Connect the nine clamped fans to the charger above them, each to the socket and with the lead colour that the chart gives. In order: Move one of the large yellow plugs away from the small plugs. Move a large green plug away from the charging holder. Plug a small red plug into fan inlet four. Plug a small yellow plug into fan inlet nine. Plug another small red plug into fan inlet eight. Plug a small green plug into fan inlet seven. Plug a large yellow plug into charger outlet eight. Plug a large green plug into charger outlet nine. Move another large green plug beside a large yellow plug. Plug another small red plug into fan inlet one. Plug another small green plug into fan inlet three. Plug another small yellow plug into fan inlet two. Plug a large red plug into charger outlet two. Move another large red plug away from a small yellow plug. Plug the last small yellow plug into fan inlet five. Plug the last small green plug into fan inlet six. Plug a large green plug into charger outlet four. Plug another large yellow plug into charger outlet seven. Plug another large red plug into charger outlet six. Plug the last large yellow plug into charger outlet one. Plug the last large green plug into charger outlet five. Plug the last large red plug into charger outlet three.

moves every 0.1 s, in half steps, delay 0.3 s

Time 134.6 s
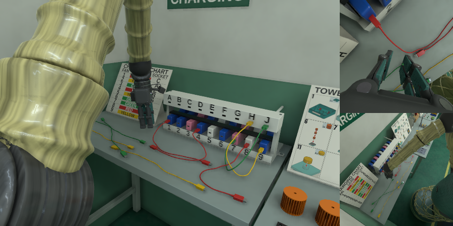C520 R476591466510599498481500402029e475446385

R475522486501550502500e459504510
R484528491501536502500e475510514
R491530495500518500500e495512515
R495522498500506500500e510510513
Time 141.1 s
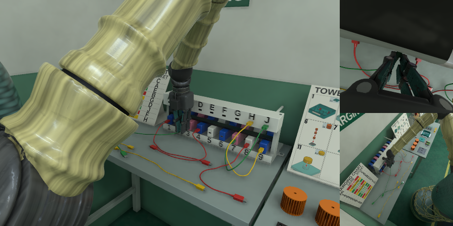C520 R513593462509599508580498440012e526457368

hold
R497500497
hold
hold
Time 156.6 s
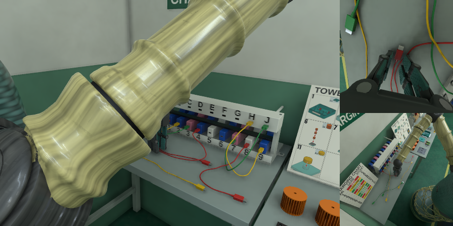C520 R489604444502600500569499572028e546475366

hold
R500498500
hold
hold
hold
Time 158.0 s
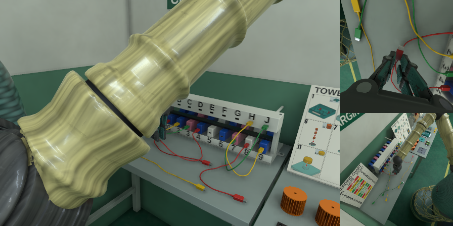C520 R490592445501600500584499555015e544469360

R517450536500570500500e460466501
R516450535499570498500e458466502
R516450535499568498500e457466504
R517460536502562499500e461472509
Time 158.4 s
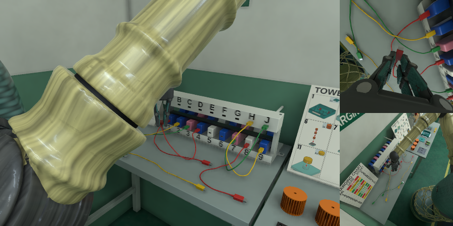C520 R493580452501600499600499505015e537461359

R520472539502554499500e467482513
R522492539500536500500
R525508535500518500500
R519512527
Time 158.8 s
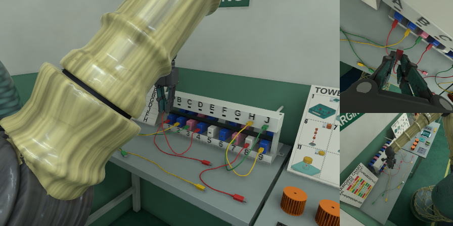C520 R497570460501600499590498456015e528454360

R511508517502502499500
R505502507
hold
R500500500
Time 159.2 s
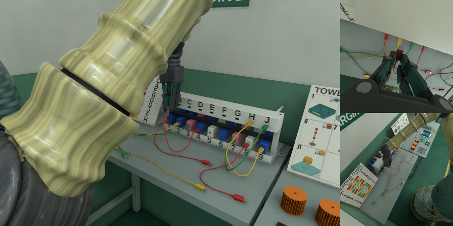C520 R502571467501600499581498441015e526455365

hold
hold
hold
hold
R501500502
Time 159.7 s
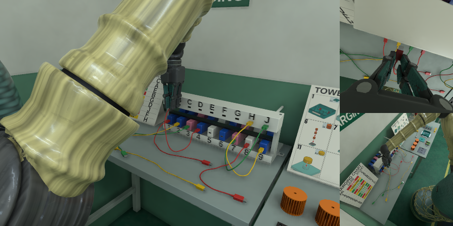C520 R502571468501600499580499440015e526455365

R504500505498500501500
R506500509
R506500510
R506498509
R506498509
R508500510
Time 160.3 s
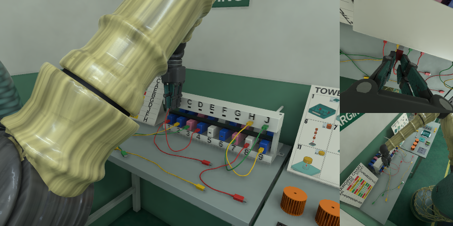C520 R503571469501600499580498440015e526456366

R509500512
R510500513502502499500
R510500515e506506504
R512500515
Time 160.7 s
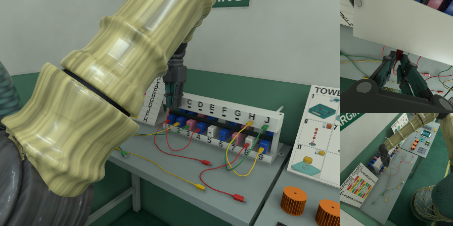C520 R504571471501600498580498441015e526457368

R500500500500500500500
R500500500502500499500
hold
hold
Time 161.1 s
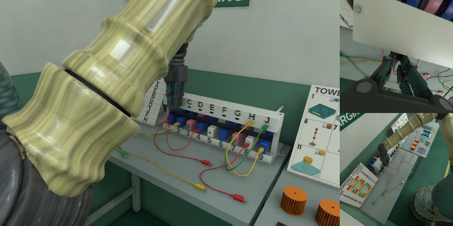C520 R505571472500600497580498440015e527459369

hold
hold
R500500500501500497500
R499500498
hold
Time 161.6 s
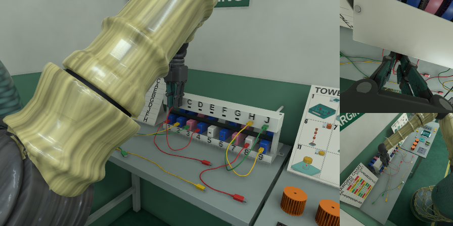C520 R505571472500600498580499440015e527458368

hold
hold
R499500498500500500513
hold
hold
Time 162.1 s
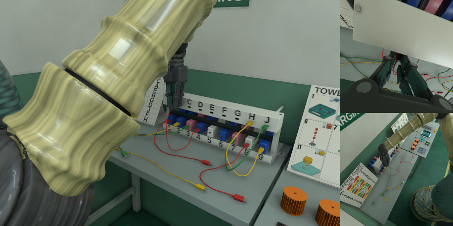C520 R505571472501600499580498440015e527457368

hold
R497494497
R493486492
R491478484500506500500
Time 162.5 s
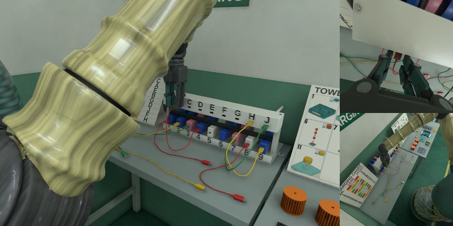C520 R505571471501600499580498440028e527457368

R493474473500514500500
R503480460500528500500
R516492453500546500500
R526508447500558500500
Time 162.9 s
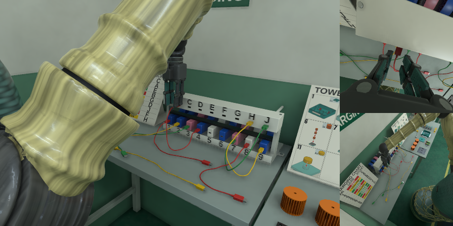C520 R504568469501600499578498438028e526455366

R531524442500562500500e487474467
R532536440500564500500
R536544438500564500500
R535546441500564500500
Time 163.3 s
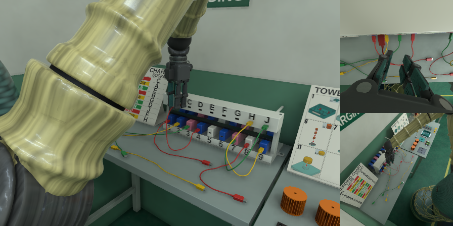C520 R509568457501600499546499411028e522447356

R534548439500564500500e477482490
R536548438500564500503e476486494
R536548438500564500500e474486500
R534546439499564498500e473488507
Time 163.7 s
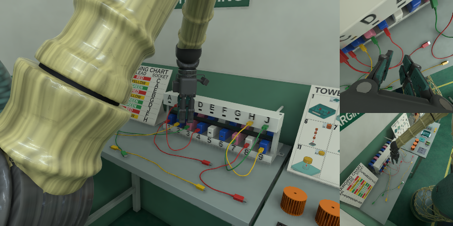C520 R515577445501600500505500400028e518443353

R532548440499562498500
R529550448500554500500
R524552463500542500500
R515546477497526499500
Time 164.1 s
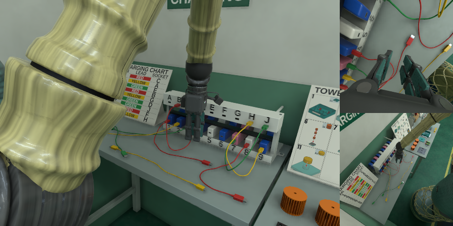C520 R524589430501600500453500412031e512440353

R504534490497510499500
R501518497
R499508498
hold
